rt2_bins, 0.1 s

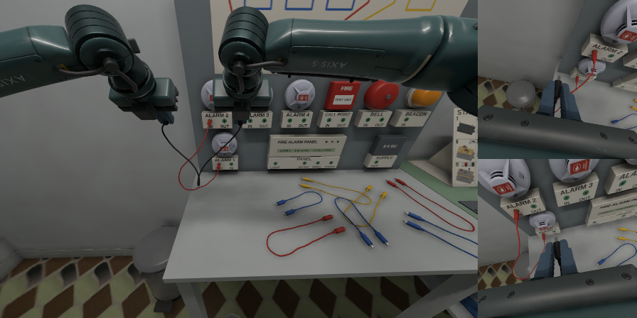R 537 -21 294, 70 -1 -71, -1 -100 0, 12. L 540 169 295, 71 0 -71, 0 -100 0, 11. Base. Head -2 31. Camera 119 -3 426, 85 -3 -52, -3 -100 0

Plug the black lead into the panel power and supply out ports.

0 128 128 128 128 128 128 241 128 128 128 128 128 128 255 128 126 128 128 128
